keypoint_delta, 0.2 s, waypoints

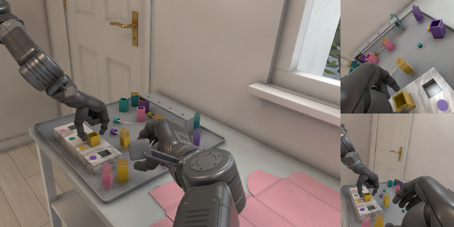R -40 314 460, -54 70 47, 10 -50 86, 36, tips 15 21 124, 21 72 125, 4 72 125, -12 73 122, -28 75 109. L -192 404 672, 0 100 1, -74 0 -68, 22, tips 15 -21 125, 15 -73 125, 6 -43 74, -10 -39 64, -21 -38 58. Base. Camera 472, 2 44 90, 100 -5 0

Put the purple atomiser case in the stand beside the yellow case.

R500500500500502496501498504t500500500i500500500m500500500r500500500l500500500 L522477492491500506502500506t500501500i500500500m500500500r500499501l500500501 B500500500
